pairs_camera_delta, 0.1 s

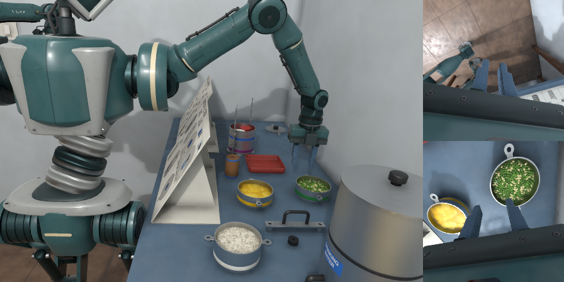R 292 68 933, -5 92 38, 100 6 -3, 43. L -609 -284 1159, -5 93 37, 56 -28 78, 18. Base. Camera 521, 5 -93 -38

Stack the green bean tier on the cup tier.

R: position x=-1 y=+10 z=+6 rotation rx=+0.4 ry=-0.1 rz=+0.2 grip=-10 | L: position x=+0 y=+0 z=+0 | base forward=+0 left=+0 turn_left=+0.0
